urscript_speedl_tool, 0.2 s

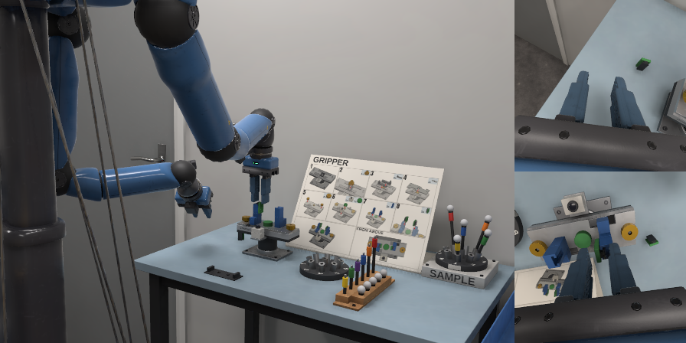R 14 386 1664, 0 100 3, -83 -2 55, 24. L -158 441 1706, 17 65 74, 97 0 -22, 31. Base. Camera 549, 0 18 98, 100 -1 0

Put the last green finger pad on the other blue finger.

speedl(in_tool([0.044, -0.047, -0.088, -0.10, -0.44, 0.08]), a=5) # right
rq_move(118) # right
speedl(in_tool([0.020, 0.013, -0.012, 0.13, -0.10, -0.12]), a=5) # left
rq_move(172) # left
set_base([0.000, 0.000, 0.00])
